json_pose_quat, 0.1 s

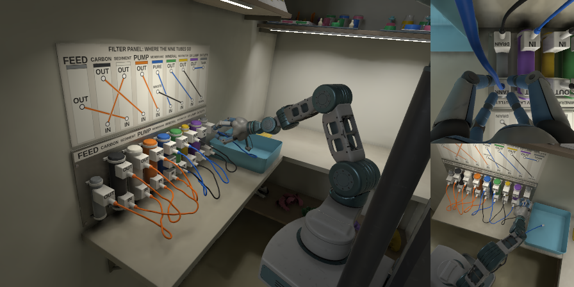R 684 -153 1047, 90 26 -34, 4 75 66, 34, tips 0 -27 157, 27 0 157, 0 27 157, -27 0 157. Base. Camera -102 664 1472, 64 -65 -40, -68 -72 8
{"arm": {"position": [0.684, -0.153, 1.047], "rotation": [0.496, 0.204, 0.792, 0.291], "gripper": 0.034, "thumb": [0.000, -0.027, 0.157], "index": [0.027, 0.000, 0.157], "middle": [0.000, 0.027, 0.157], "ring": [-0.027, 0.000, 0.157]}, "base": [0.000, 0.000, 0.000]}

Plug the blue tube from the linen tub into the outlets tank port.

{"arm": {"position": [0.688, -0.152, 1.048], "thumb": [0.000, -0.026, 0.157], "index": [0.026, 0.000, 0.157], "ring": [-0.026, 0.000, 0.157]}}
